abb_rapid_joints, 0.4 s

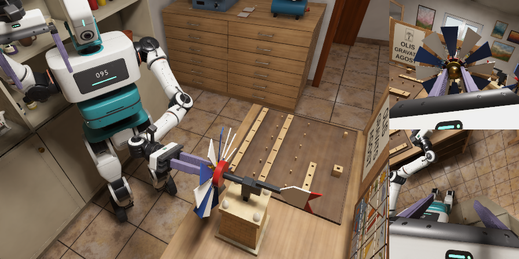R joints 166 23 -124 73 -27 115 -137, 331 -172 516, 0 0 -100, 0 -100 0, 128. L joints 63 3 -66 71 -36 -92 105, 711 129 269, 84 54 4, 48 -77 43, 41. Torso joints 376. Base. Camera 1122 -105 888, -65 32 -69, 51 86 -8
T_ROB_R: MoveAbsJ [165.7,22.9,-123.7,73.2,-27.3,115.3,-136.5], vmax, fine, tool0;
T_ROB_R: g_MoveTo 128.0;
T_ROB_L: MoveAbsJ [63.0,2.7,-66.4,71.1,-36.1,-92.3,105.3], vmax, fine, tool0;
T_ROB_L: g_MoveTo 40.7;
Set_torso [376.0];
Set_base [0.0,0.0,0.0];

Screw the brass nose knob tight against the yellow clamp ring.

T_ROB_L: g_MoveTo 23.6;
